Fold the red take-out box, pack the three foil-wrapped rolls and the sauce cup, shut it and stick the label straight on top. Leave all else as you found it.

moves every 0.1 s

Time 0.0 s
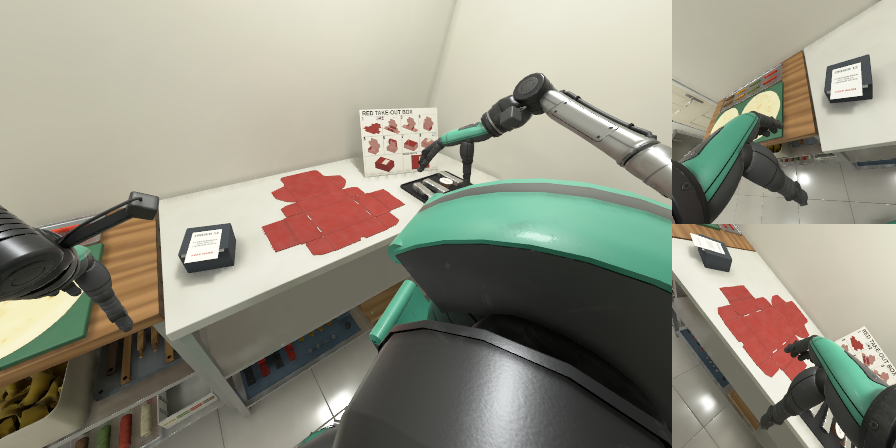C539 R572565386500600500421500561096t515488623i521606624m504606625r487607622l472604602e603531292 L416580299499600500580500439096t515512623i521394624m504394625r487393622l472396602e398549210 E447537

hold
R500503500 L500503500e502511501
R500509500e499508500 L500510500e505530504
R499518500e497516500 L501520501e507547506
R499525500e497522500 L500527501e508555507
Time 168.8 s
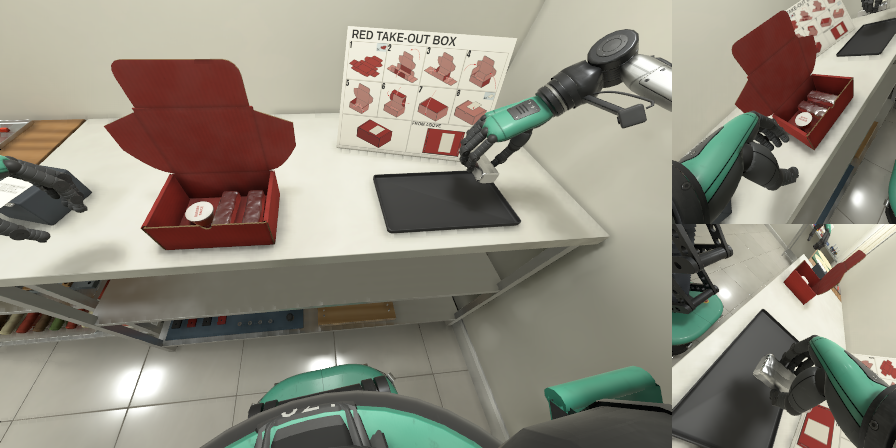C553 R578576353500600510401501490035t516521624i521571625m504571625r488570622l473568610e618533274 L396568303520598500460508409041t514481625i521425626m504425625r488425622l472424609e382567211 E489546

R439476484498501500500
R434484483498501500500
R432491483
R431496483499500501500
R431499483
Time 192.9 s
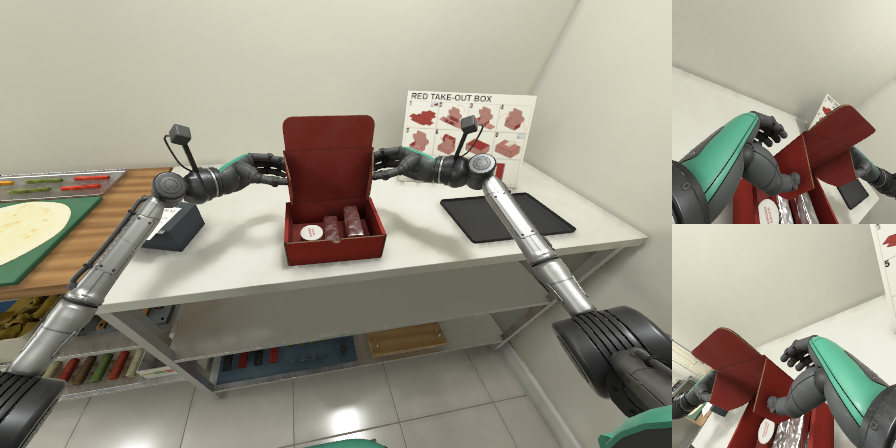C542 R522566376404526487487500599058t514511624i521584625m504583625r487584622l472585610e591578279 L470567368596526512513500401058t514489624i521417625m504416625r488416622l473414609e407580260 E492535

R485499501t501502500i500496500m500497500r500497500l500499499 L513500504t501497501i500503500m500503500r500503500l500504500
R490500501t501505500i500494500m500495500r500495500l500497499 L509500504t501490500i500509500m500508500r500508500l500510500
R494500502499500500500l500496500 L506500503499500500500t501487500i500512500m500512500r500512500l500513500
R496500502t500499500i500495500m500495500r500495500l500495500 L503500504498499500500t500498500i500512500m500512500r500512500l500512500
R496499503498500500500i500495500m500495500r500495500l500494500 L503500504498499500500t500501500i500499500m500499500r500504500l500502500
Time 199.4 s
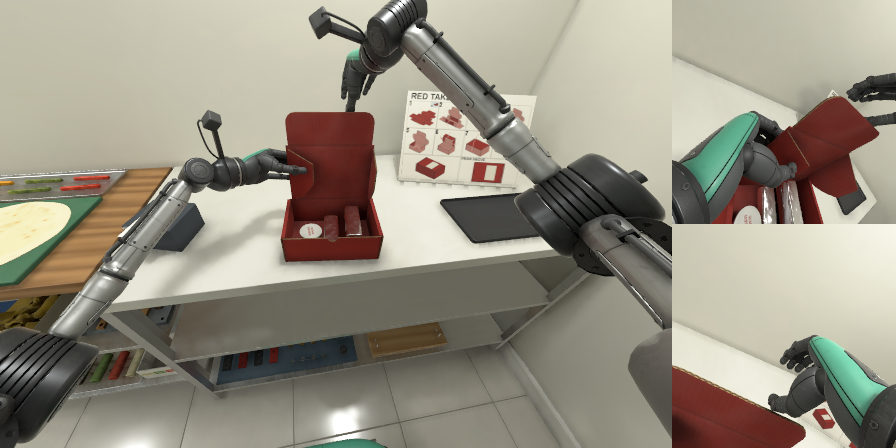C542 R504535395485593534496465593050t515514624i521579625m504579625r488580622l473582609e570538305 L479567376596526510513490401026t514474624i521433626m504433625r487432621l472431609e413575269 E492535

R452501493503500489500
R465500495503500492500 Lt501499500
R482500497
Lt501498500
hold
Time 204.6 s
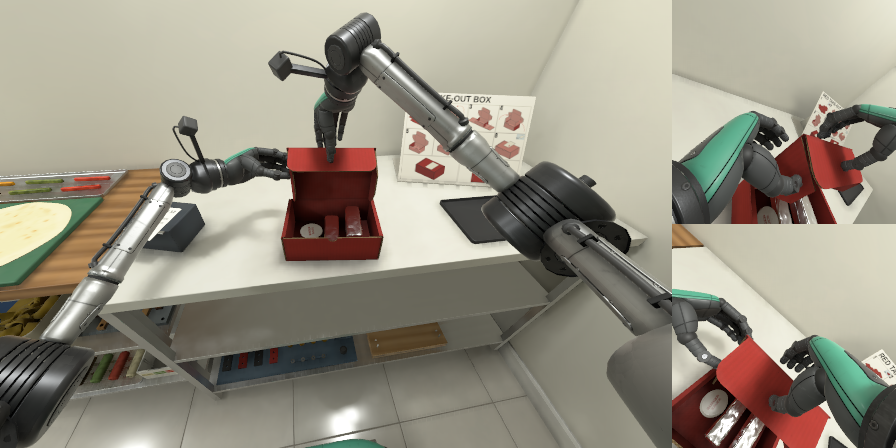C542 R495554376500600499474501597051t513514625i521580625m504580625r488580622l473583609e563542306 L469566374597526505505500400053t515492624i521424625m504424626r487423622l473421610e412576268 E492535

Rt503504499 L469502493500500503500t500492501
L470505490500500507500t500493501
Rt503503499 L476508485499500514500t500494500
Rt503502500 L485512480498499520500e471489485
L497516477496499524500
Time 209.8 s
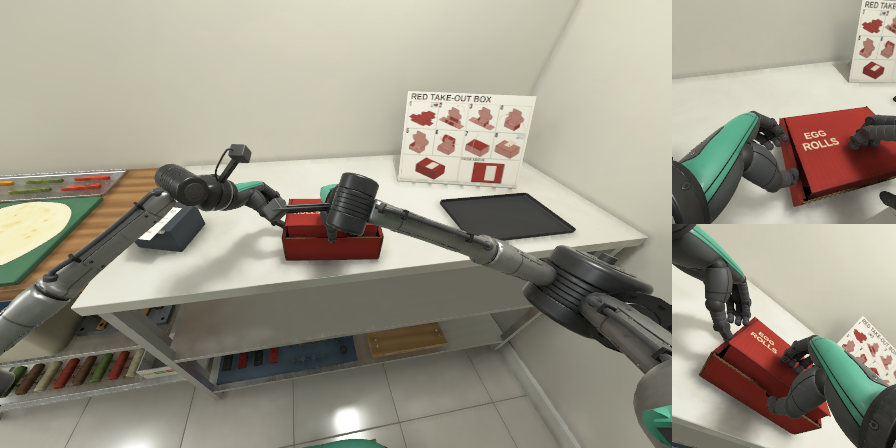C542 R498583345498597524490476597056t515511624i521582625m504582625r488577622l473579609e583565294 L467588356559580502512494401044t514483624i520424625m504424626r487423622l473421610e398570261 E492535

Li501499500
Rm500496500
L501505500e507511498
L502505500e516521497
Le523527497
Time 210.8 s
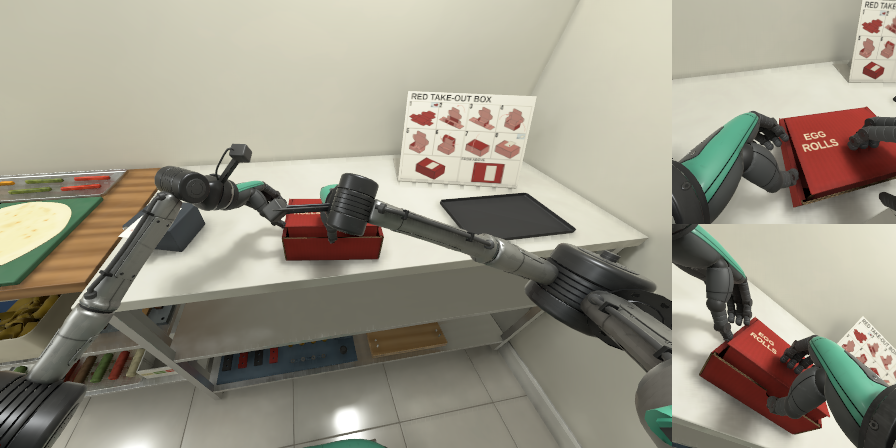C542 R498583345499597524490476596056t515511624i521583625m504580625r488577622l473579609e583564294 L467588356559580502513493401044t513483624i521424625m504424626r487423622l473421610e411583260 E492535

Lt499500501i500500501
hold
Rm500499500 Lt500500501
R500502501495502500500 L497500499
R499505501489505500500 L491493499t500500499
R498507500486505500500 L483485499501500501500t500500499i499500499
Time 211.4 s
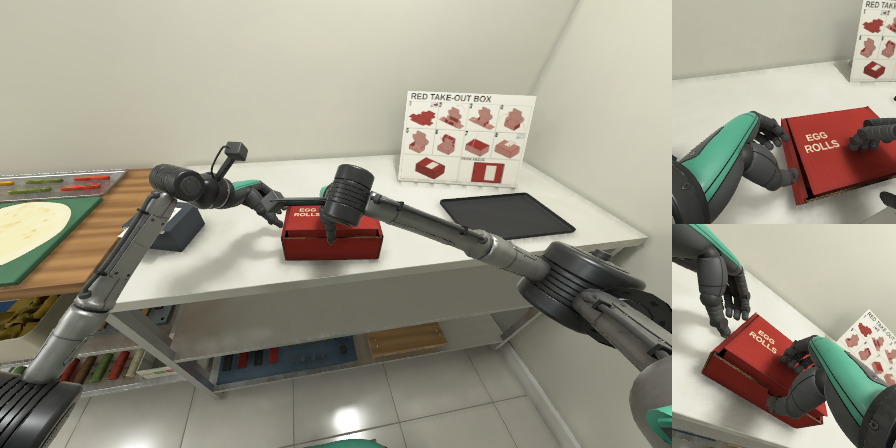C542 R498585345499599515494485599056t515511624i521583625m504580625r488577622l473579609e581564295 L465586356559581502513493401044t514483625i521424626m504424626r487423622l473421610e410583260 E492535

R498507499486504500500 L477477497503501501500t501496499i500504499m500502500r500502500l500499500
R499506499489502500500 L469478492505500503500t501495500i500507500m500506500r500506500l500505500
R500505499492501500500m501500500 L461482487508500505500t501495500i500505500l500510500
R500503499495500500500 L452487483512500508500t501496500i500505500m500506500r500506500
L447490480514500509500t501496500i500504500m500505500r500505500l500503500
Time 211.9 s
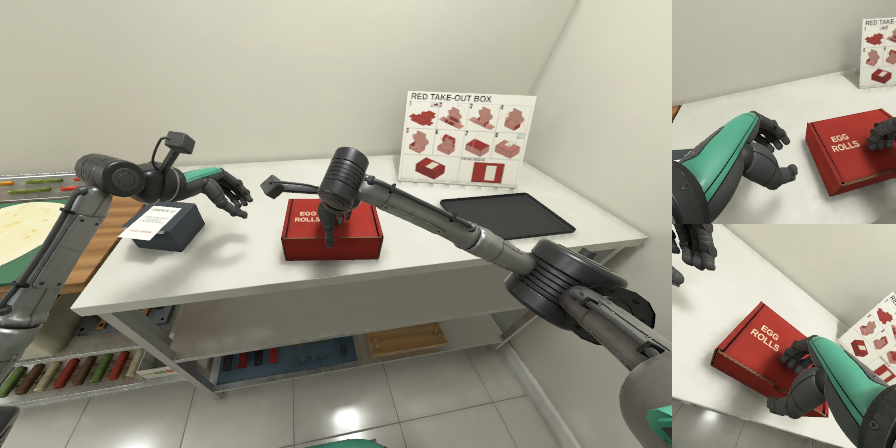C542 R497587344499600500496500600056t515511624i521583625m504580625r488577622l473579609e577565296 L445577351551585514512509401031t515477624i521431626m504431626r487430622l473430610e400580253 E492535

R500499500 L444491478515499510500t500496500i500504500l500502500
R500497500 L443492478516499510500t500496500
R500494500i500499500 L443492478516499510500t500496499i500503499m500502499e479496450
R500492500m499502500r500505500l500505500 L444492478515499510500t500499500i500500499m500500499e484496451
R500490500r500506500 L444492478515499510500i500499500e490497453
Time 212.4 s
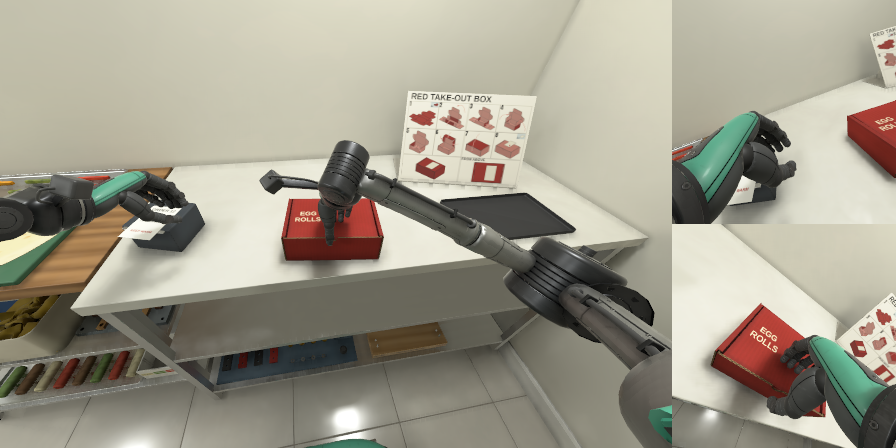C542 R497585344499600500496500600056t515511624i521582625m504581625r488579622l473582610e577564297 L416572340535586538509537408023t515472624i521435625m504434625r487433622l473431610e388578228 E492535

R500489500t500501500l500505500 L444493479516499510500e496500455
R500487500 L445494479516499510500e504505460
R500487500 L446496479516499511500m500500501
R500490500 L454502482517499512500i500501500
L466510486518499512500
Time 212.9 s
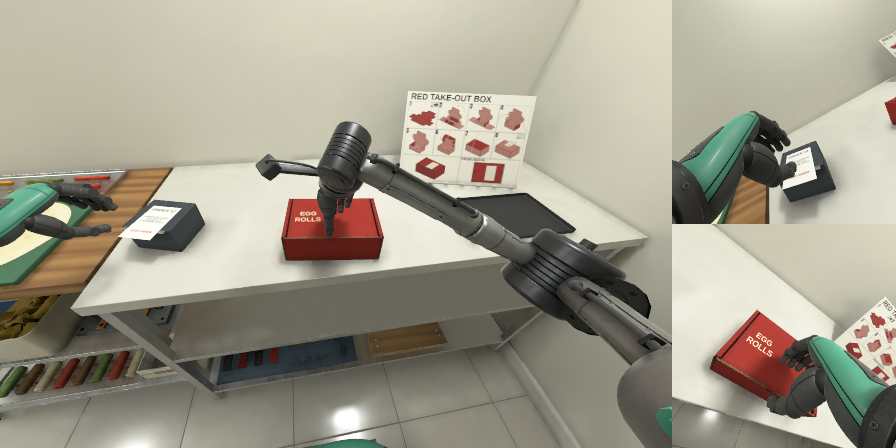C542 R497579344499600500496500600056t515511624i521582625m504582625r488583622l473585609e576562298 L390571331519577561499563422025t515473624i521433625m504434626r487433622l473431610e390581208 E492535

R501499500 L480516491517498511500
L491518495514498510500
L498513498509499507500
hold
hold
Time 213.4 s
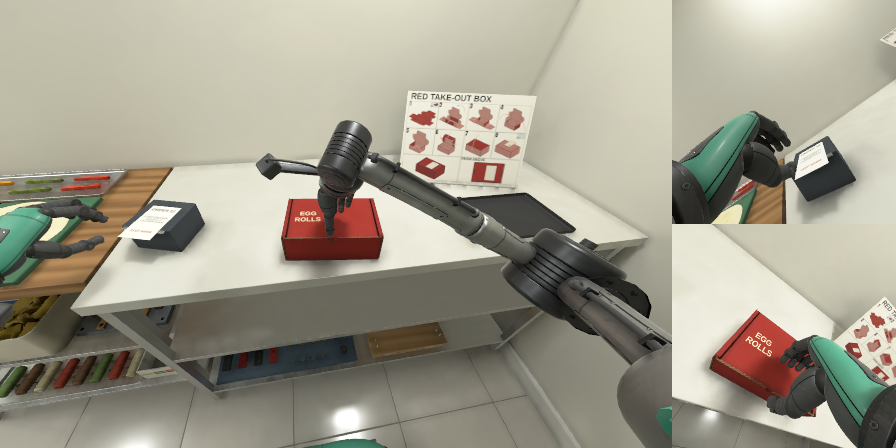C542 R497579344499600500496500600056t515511624i521582625m504582625r488583622l473585609e576562298 L386576329510566574491575434024t515473624i521434625m504434626r487433622l473431610e400589203 E492535

hold
L501513499506499499500t500499500i500501500m500501500r500501500l500501500
L501526499512499498500
L501533503515499497500t500499500
L502528509514499498500
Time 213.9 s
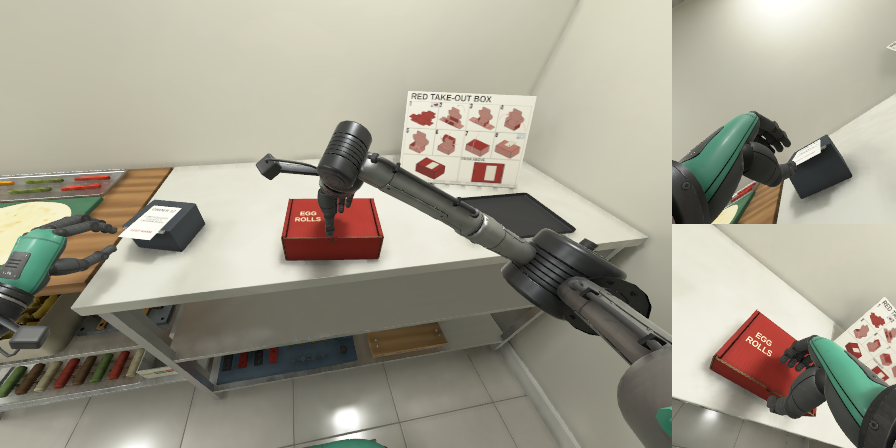C542 R497579344499600500496500600056t515511624i521582625m504582625r488583622l473585609e576562298 L387585330511554584494584447022t515472624i521435625m504435626r487434622l473432610e411597205 E492535

L503523513511499499500
L503518515507500500500
L502511516504500500500
L502505516
L501501513e496499509
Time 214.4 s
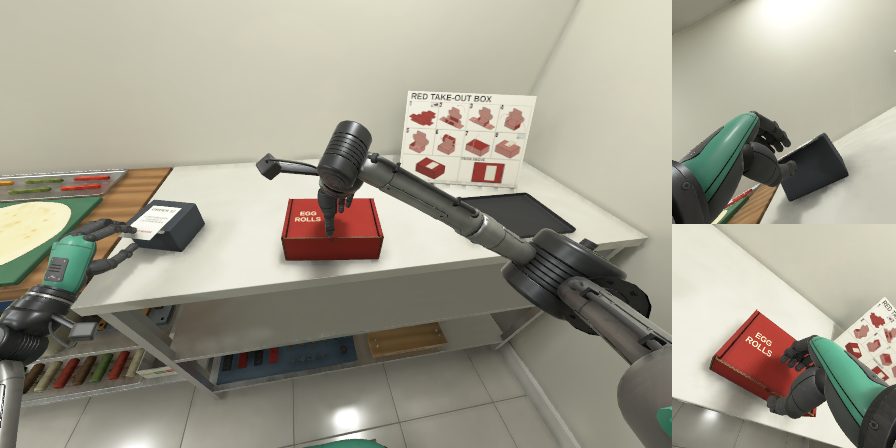C542 R497579344499600500496500600056t515511624i521582625m504582625r488583622l473585609e576562298 L388591338511545589495589455022t515472624i521435625m504435626r487434622l473432610e423603216 E492535

L501500510
L501499506
hold
hold
L500500499t500498500i500503500m500503500r500503500l500503500
Lt500495500i500505500m500506500r500506500l500505500
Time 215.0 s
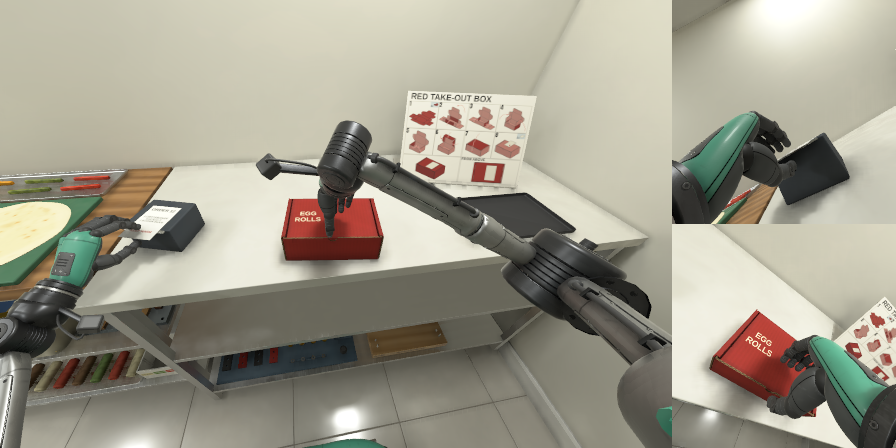C542 R497579344499600500496500600056t515511624i521582625m504582625r488583622l473585609e576562298 L388591340511545588495589455021t515472624i521435625m504435626r487434622l473433610e421603218 E492535

Li500505500l500506500
Lt500496500i500505500m500506500r500506500l500506500
Lt500496500i500505500m500506500r500506500l500506500
Lt500496500i500505500m500506500r500506500l500506499
Lt500496500i500506500m500506500r500506500l500506499
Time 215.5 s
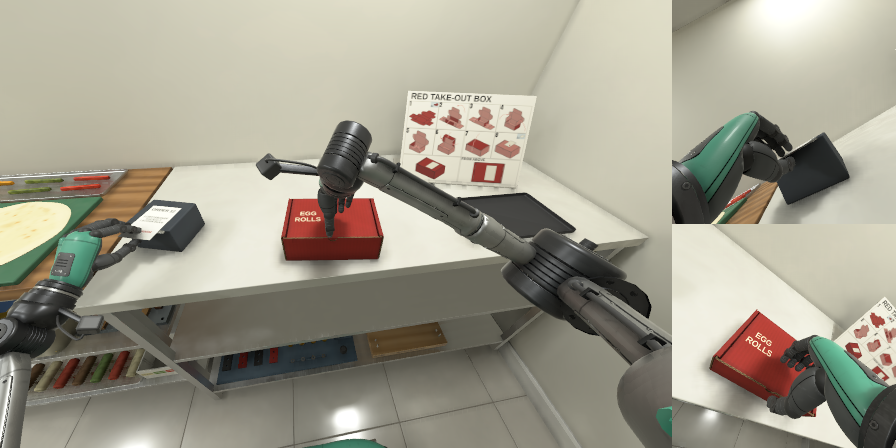C542 R497579344499600500496500600056t515511624i521582625m504582625r488583622l473585609e576562298 L388591340511545588495589455006t515465624i521443626m504444626r487444622l473442610e421603218 E492535

Lt500496500i500506500m500501499r500505500l500505500
Lt500496500
Lt500495500i500501499r500502499
Lt500498499i500504498m500502499r500503499l500503500
Lt500494498i500506498m500503500l500504500
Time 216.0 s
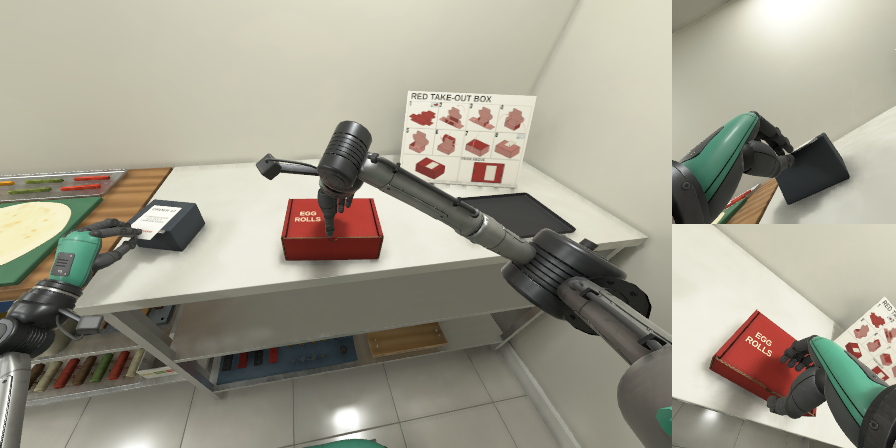C542 R497579344499600500496500600056t515511624i521582625m504582625r488583622l473585609e576562298 L388591340511545588495589455001t515461625i521446626m504445625r487447622l473447610e421603218 E492535

Lt501490496i499509497m500504499r501504498
Lt501489496m501504499r501504498
hold
hold
R502495502500497499500t500506500i500494500m500495500r500494500l500496500 L499500497m500504498
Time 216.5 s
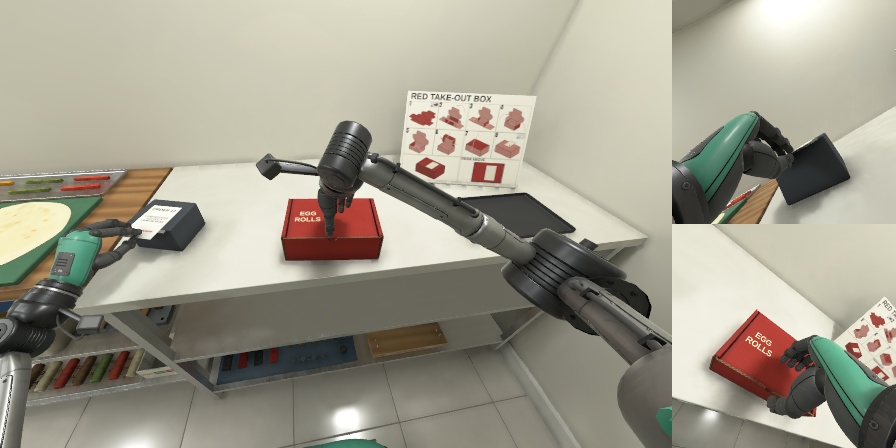C542 R497579344499600500496500600056t515511624i521582625m504582625r488583622l473585609e576562298 L388591340511545589495589455000t515460624i521448626m504446626r487448622l473451610e421603218 E492535

R505490505501493499500t500512500i500489500m500489500r500489500l500490500 L499498493
R509489509501487499500t500512500i500488500m500488500r500488500l500489500 L498494489
R513492511501481499500t500511500i500488500m500488500r500488500l500490500 L497490485499500500500
R517494514502475498500t500510500i500488500m500488500r500487500l500490500 L497484482498500500500
R519496515502472498500t500509500i500488500m500488500r500487500l500489500 L497478480498500500500
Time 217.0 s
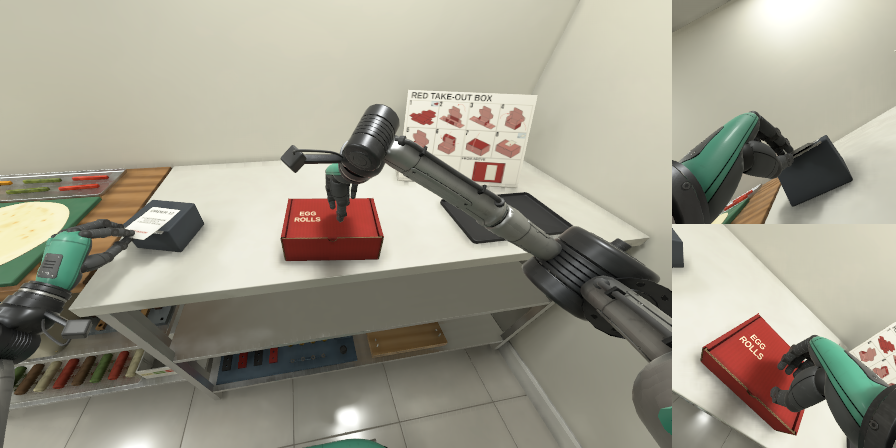C542 R503576349502600501470499595025t515526624i521566626m504566625r488566622l473571610e583559296 L387588336511547588495589454000t515459624i521448626m504447625r488450621l473451610e419602213 E492535

R520498517502471498500t500510500i500494500m500495500r500494499l500489500 L498475484497500500500
R520501520502471497500t500503500i500495500m500495500r500496499l500494500e520492492 L498473490495500501500
R520501521502471497500t500504500l500496500 L499468495494500501500
R520500520502471498500t500501499i500498499m500499500 L500463499493501501500
R521500519502471498500t500509497i500495498m500498499 L503460503493501501500
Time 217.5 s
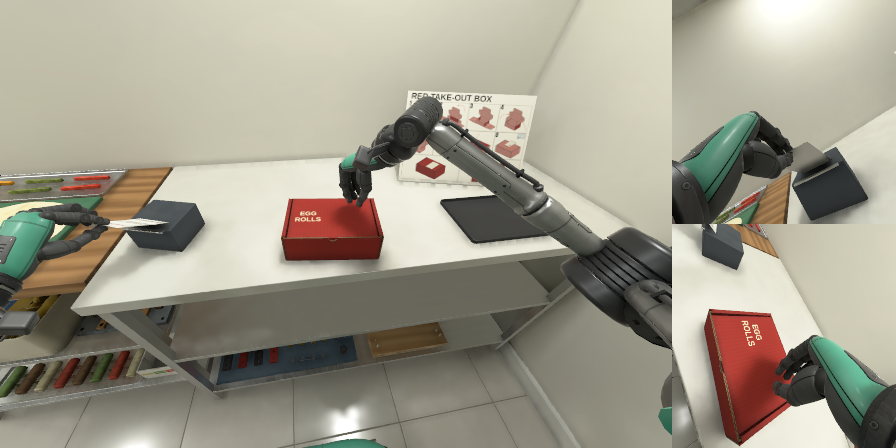C542 R513575359504600506427499569008t516534624i521557625m504558625r488558621l472560610e592556292 L387573331510554583493584446000t515459623i521448626m504447625r488451621l473451610e405594205 E492535

R520499518502472498500t500501500i500499500m500499500 L508460507492500501500
R519500518502472497500t500507498i500496499m500497499 L522466510491500501500e469474509
R518500517502474498500t501512496i499493498m501496499 L535473511490500500500e483487518
R515500514502479498500t500499501i500502500m500501500 L548480511490499500500e495500527
R511500510501485498500i500504501m500502501 L556483511490498501500
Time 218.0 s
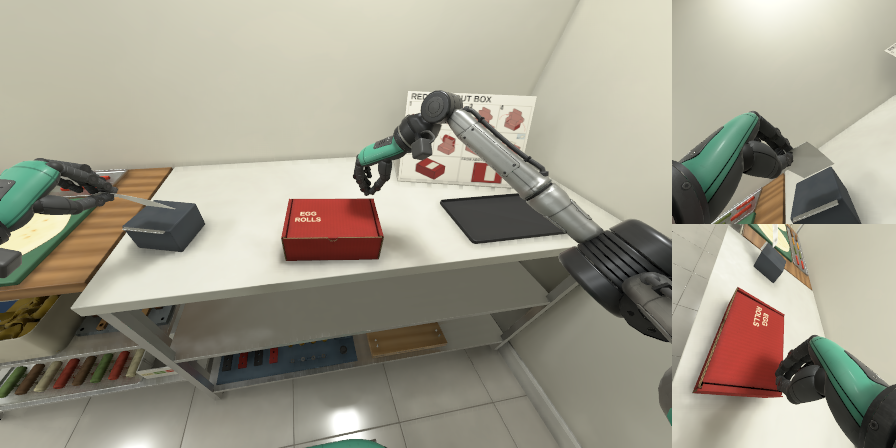C542 R522576368504599510405501530000t515543622i521553624m504554624r488558621l472560610e590554295 L400558336509567574493574433000t515459623i521448626m504447625r488451621l473451610e392584211 E492535

R505500505501492499500t500494502 L561485511490497501500
L561486512491497501500
L561490511494498501500
R501499499500500500500 L562493509497498501500
L563497508500498501500
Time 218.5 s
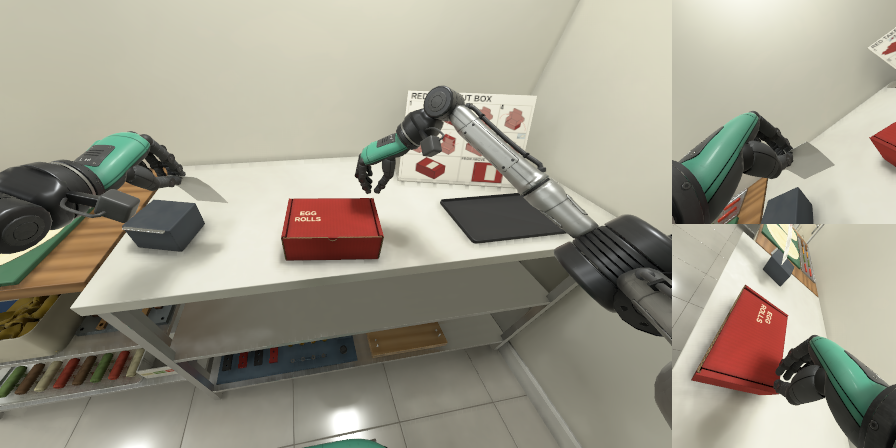C542 R523575369504599511403501523005t515537624i521557625m504557625r488558621l472559610e589553295 L430553341504576565496565424000t515459623i521448626m504447625r488451621l473451610e396586234 E492535

L563499507503498500500
R500500500 L563501506505498500500
L563502506506498500500
L563506505507497500500
L562510504509497500500
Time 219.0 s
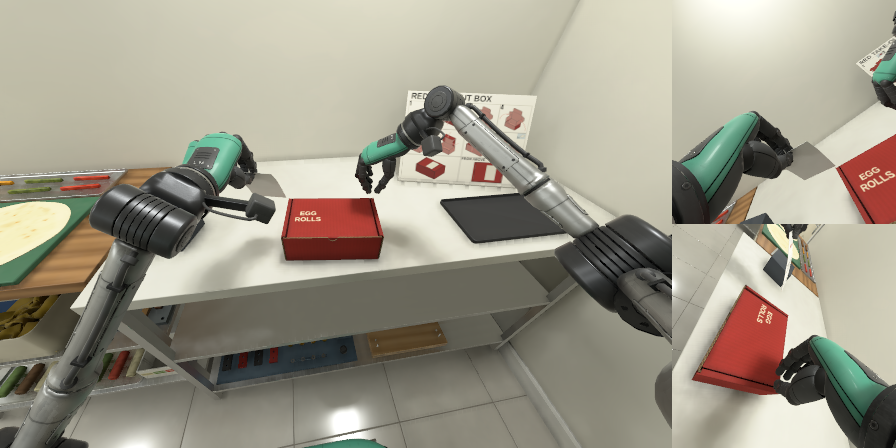C542 R523575369504599511403501523005t515537624i521557625m504557625r488558621l472559610e589553295 L461553345500570571500571430000t515459623i521448626m504447625r488451621l473451610e416593249 E492535

L561514503511498500500
L559518502512499500500e530509499
L555520501511499501500e518502504
L549517501510499501500e511496512
L540512501507499500500e513496513
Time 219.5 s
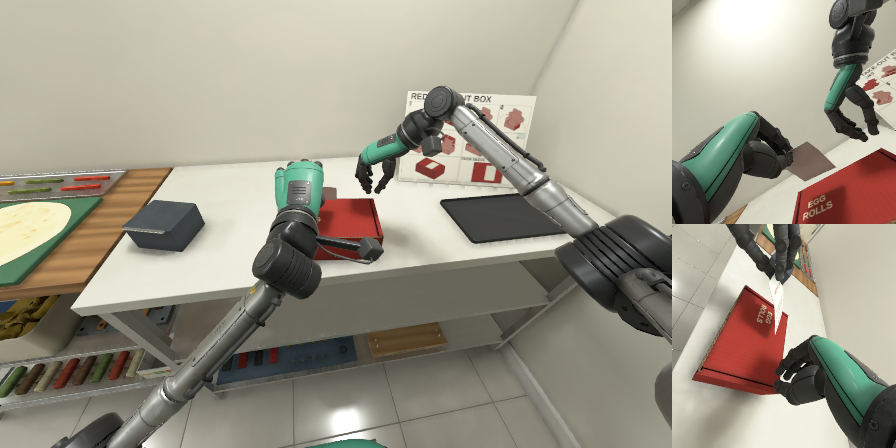C542 R523575369504599511403501523005t515537624i521557625m504557625r488558621l472559610e589553295 L490561347498556583502583444000t515459623i521448625m504447625r488451621l473451610e431597251 E492535

L531506501e516498510
L522502500501500500500e515499505
L514500500
L506500500
hold
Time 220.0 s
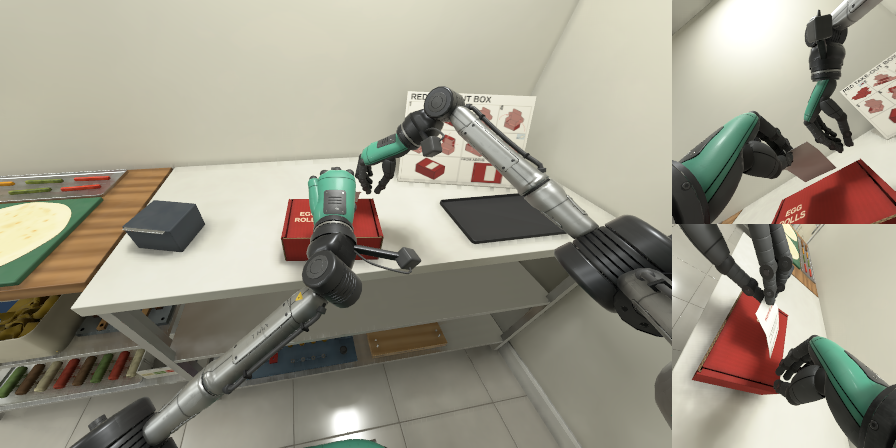C542 R523576369504599511403501523005t515537624i521557625m504557625r488558621l472559610e589553295 L501563347497553585502585447000t515459623i521448625m504447625r488451621l473451610e437597254 E492535

hold
hold
hold
L500499499
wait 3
L499504501500497500500
L498510502500494499500
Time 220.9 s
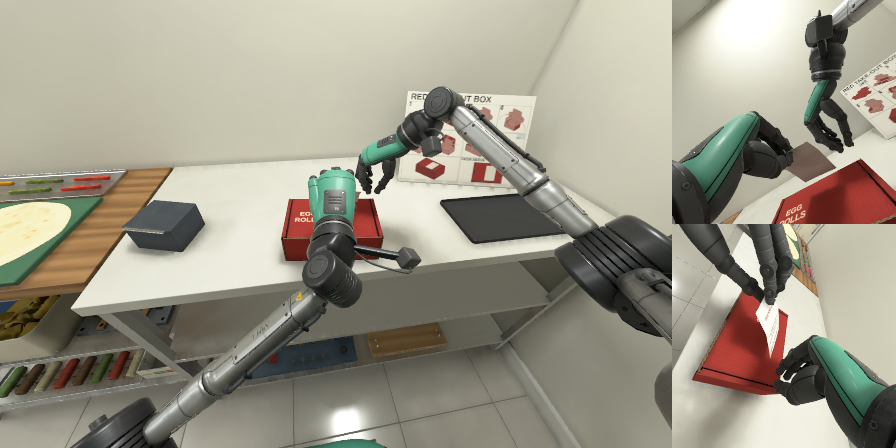C542 R523576369504599511403501523005t515537624i521557625m504557625r488558621l472559610e589553295 L500563347496553585503585447000t515459623i521448625m504447625r488451621l473451610e438597254 E492535

L498517502501494499500
L499520502501496499500
L500523501502498500500
L500523500502499500500
L500521499502499500500e494502495
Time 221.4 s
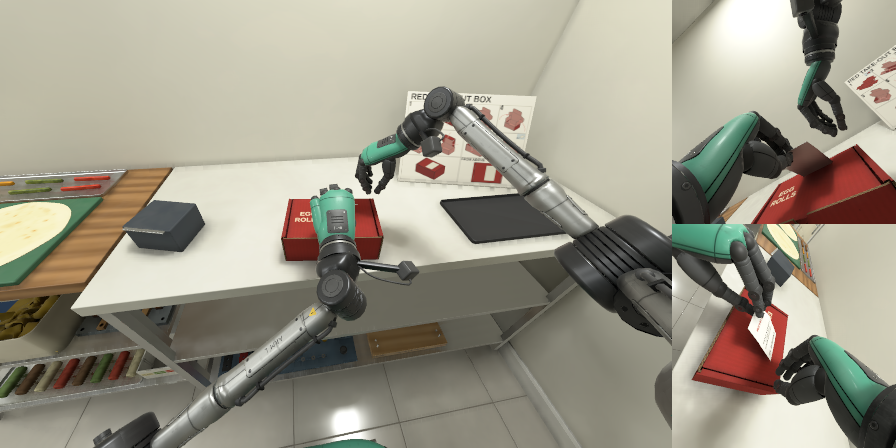C542 R523576369504599511403501523005t515537624i521557625m504557625r488558621l472559610e589553295 L500573348491551586507586449000t515459623i521448625m504447625r488451621l473451610e438599250 E492535

L500518500502500500500
L500513500
L500510500501500500500
L500505500
hold
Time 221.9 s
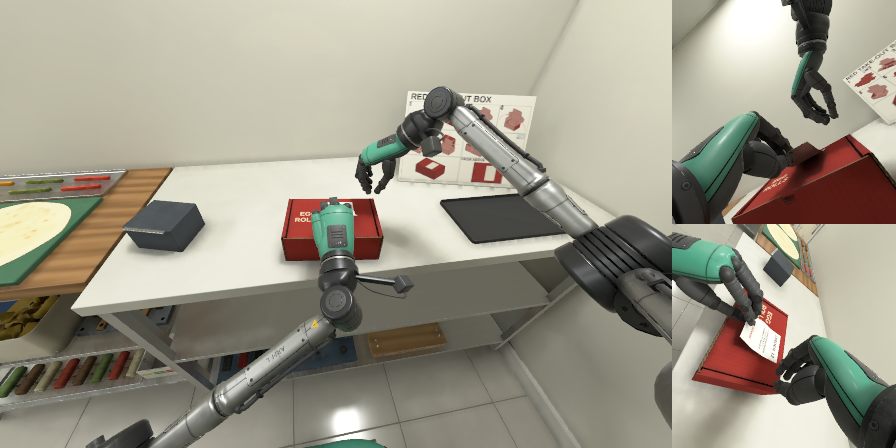C542 R523576369504599511403501523005t515537624i521557625m504557625r488558621l472559610e589553295 L500580348491549587507587452000t515459623i521448625m504447625r488451621l473451610e437599249 E492535

hold
hold
R488503502
R475507504
R464510505
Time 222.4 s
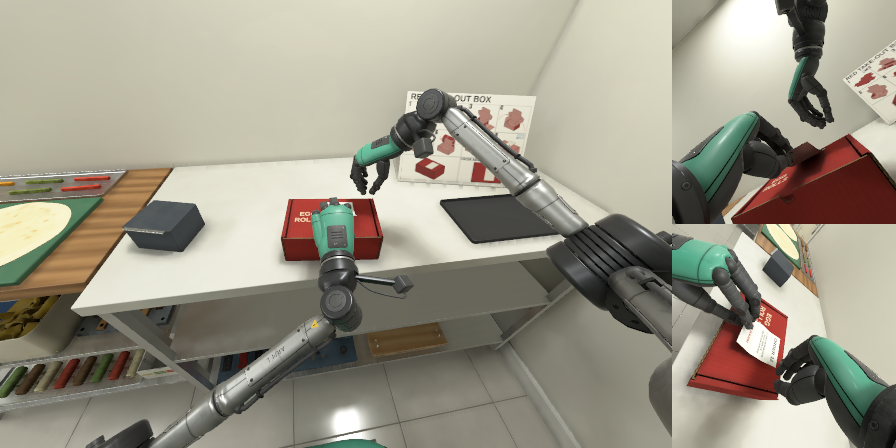C542 R519577370504599511403501523005t515537624i521557625m504557625r488558621l472559610e586554297 L500580348491549587507587452000t515459623i521448625m504447625r488451621l473451610e437599249 E492535

R462511505
R468511504
R476512503
R487513501
R495514500
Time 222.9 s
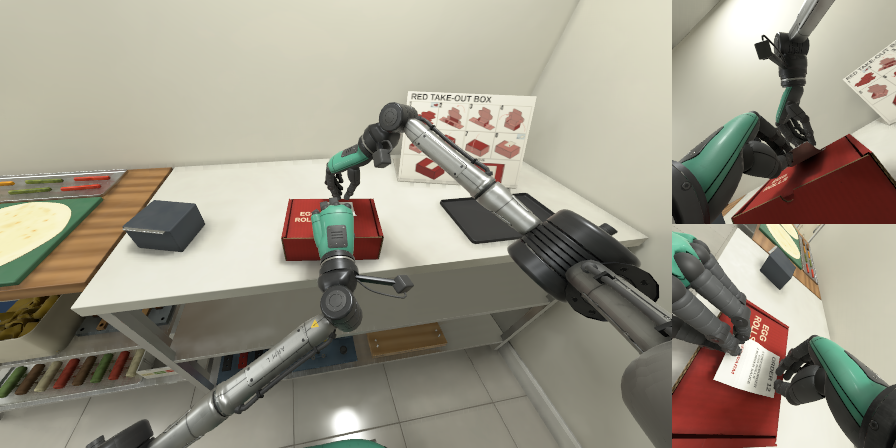C542 R505583372504599511403501523005t515537624i521557625m504557625r488558621l472559610e576556300 L500580348491549587507587452000t515459623i521448625m504447625r488451621l473451610e437599249 E492535

R500512500
R500508500
R500505500
hold
hold
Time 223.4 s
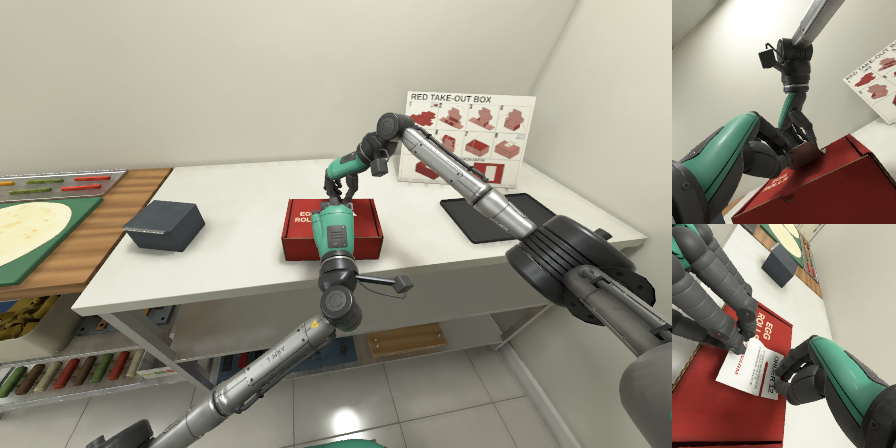C542 R504586372503599512403501523005t515537624i521555625m504557625r488558621l472559610e576557300 L500580348491549587507587452000t515459623i521448625m504447625r488451621l473451610e437599249 E492535

Ri500502501 Lt501494498i500506498
Lt500498499i500502499m500501499
Lt500501500i500499500m500499500r500499500l500499500
Ri501503501 Lt500501500i500498500m500498500r500498500l500498500
Lt500502500i500498500m500497500r500497500l500497500
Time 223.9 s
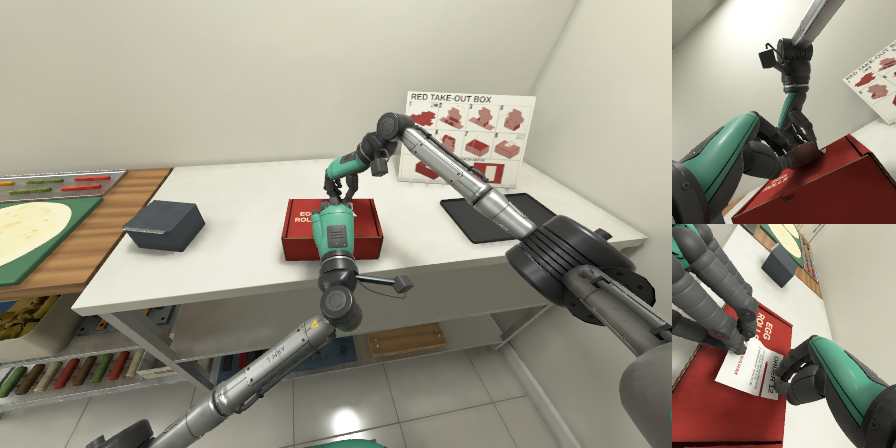C542 R504586372503599512403501523004t515537624i521555625m504557625r488558621l472559610e576557300 L500580348491549587507587452000t515460624i521447626m504446625r488450621l473450610e437599249 E492535

Lt500502500i500497500m500497500r500497500l500497500
Ri500504502 Lt500506500i500493500m500494500r500492500l499493500
Lt500510500i500491500m500492500r500491500l499489500
Lt500511500r500490501l500488500
Ri500505501 Lt500509500l499491500
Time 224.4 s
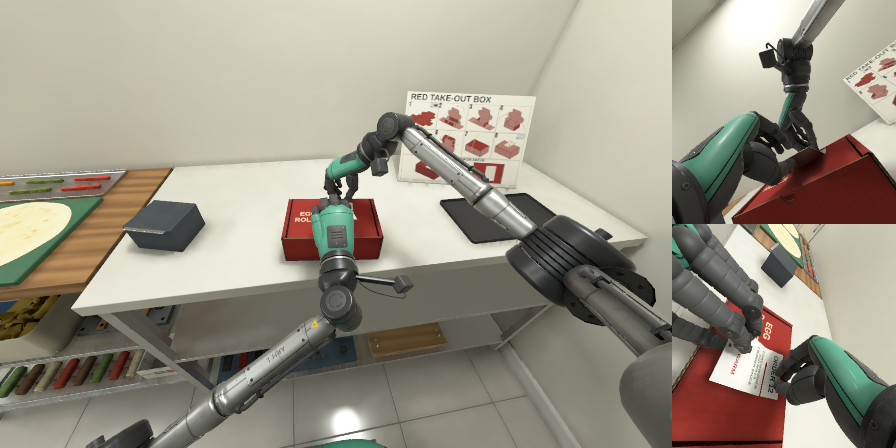C542 R504586372503599512403501523004t515537624i521555625m504557625r488558621l472559610e576557300 L500580348491549587507587452017t515470624i521438625m504438625r488440621l472439610e437599249 E492535

Lt500506500l500496500
hold
Ri501505501
Ri501506502 Lt500499501
Lt500498501
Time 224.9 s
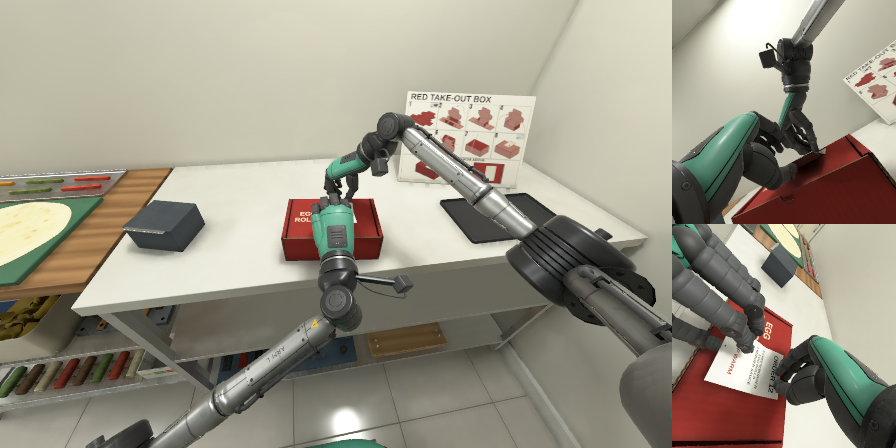C542 R505586372503599512403501523005t515537624i521556625m504557625r488558621l472559610e576557300 L500580348491549587507587452024t515476624i521437625m504437625r488437621l472434609e437599249 E492535

Lt500497501
Lt500497500
L499500499t500497500
Ri500506502 L499500498
L500500497t500498500
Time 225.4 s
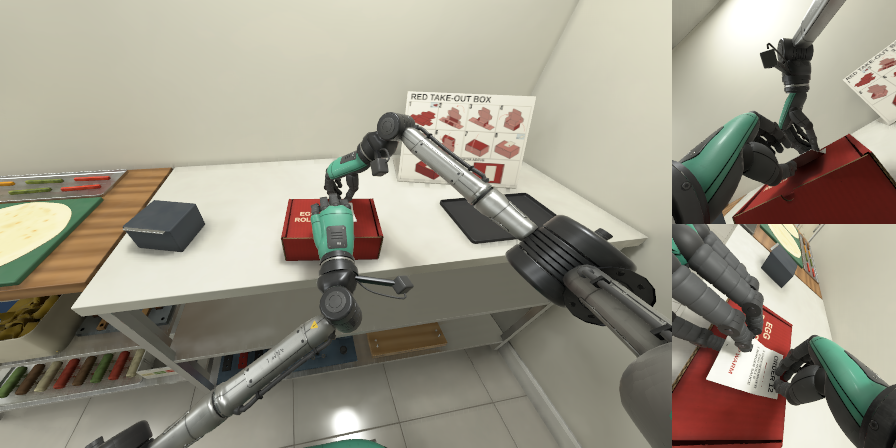C542 R505586372503599512403501523005t515537624i521556625m504557625r488558621l472559610e576557300 L500580348491549587507587452020t515472625i521437625m504437625r488437621l472434609e436599249 E492535

L500500497t500498499
L500499496
Ri500507501 L500499495
L501498493t499498499
R501503500500500499500 L501499491
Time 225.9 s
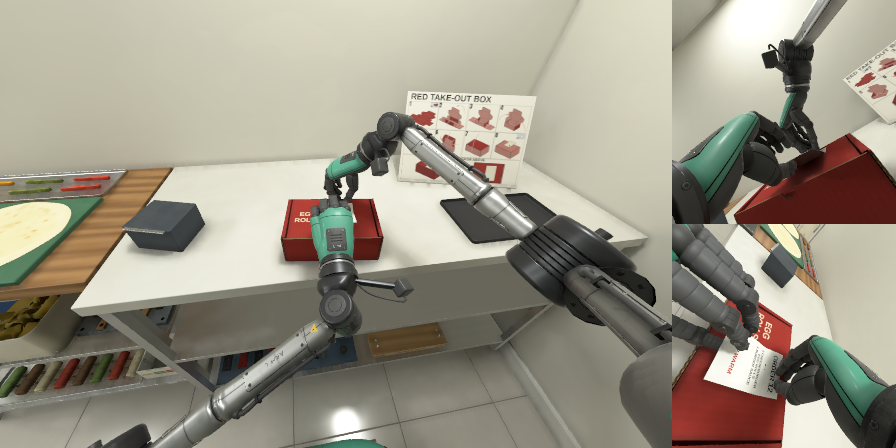C542 R504586372503599511403501522005t515537624i521557625m504557625r488558621l472559610e576557300 L500580346491549587507587452020t516472625i521437625m504436625r488437621l472434609e436600248 E492535

Ri501507502 L501499488
L501500487
Ri501505502 L501500489t500499500
L500500491
Ri500504501 L500500495
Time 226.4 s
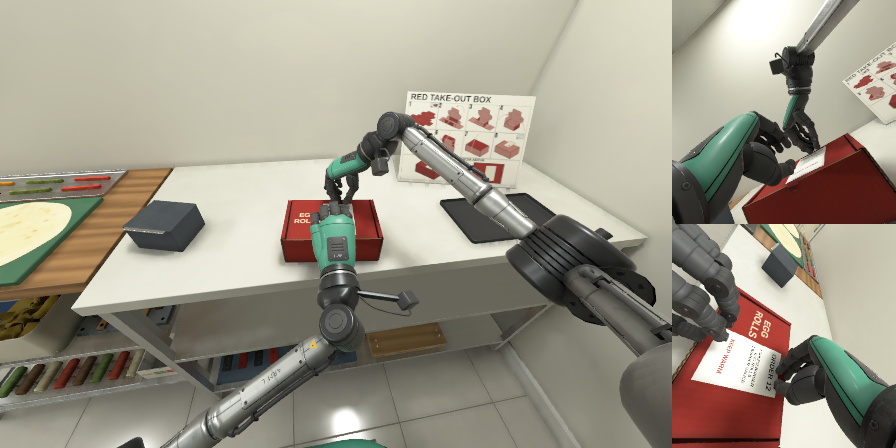C542 R505586372504599512403501523006t515537624i521558626m504557625r488558621l472559610e576557300 L500579341491549587507587452018t515469624i521437625m504436625r488437621l472434609e435601245 E492535

Ri500504501
R500504500
Ri500503501
hold
hold
Ri500503501
L500500501
Ri500503501
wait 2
L490500503497501500500
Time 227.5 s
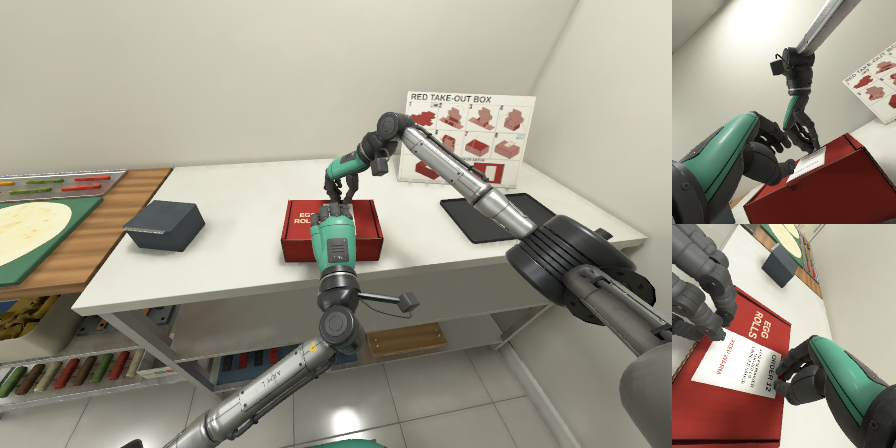C542 R505586372504599512403501522006t515537624i521557626m504557625r488558621l472559610e576557300 L500580340491549587507587451017t515469624i521437625m504436625r488437621l472434609e435601245 E492535

Ri500502501 L479500505495503500500
L471500506493504500500
L469500507492504500500e471494498
L469501508492503500500e472493500
L472503510494503500500
